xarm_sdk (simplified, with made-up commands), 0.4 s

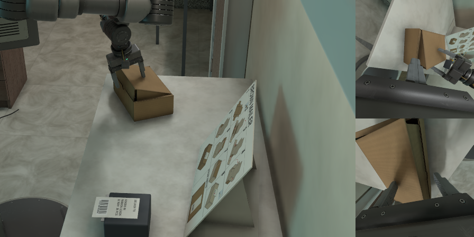R 450 -36 104, 24 14 -96, -97 2 -24, 88. L 489 157 139, 11 -71 -69, -14 -70 70, 0. Base. Camera -102 -1604 1010, 36 76 -54, 91 -41 3
right.set_servo_cartesian([450.1, -36.2, 104.5, -165.9, 8.0, -89.0])
right.set_gripper_position(679)
left.set_servo_cartesian([488.6, 157.4, 139.4, 134.9, -10.0, -1.0])
left.set_gripper_position(0)
base.move(0.0, 0.0, 0.0)

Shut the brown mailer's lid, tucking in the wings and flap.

right.set_servo_cartesian([442.4, -36.1, 87.4, -169.3, 8.1, -89.4])
right.set_gripper_position(712)
left.set_servo_cartesian([488.7, 157.6, 139.6, 134.9, -10.0, -1.0])
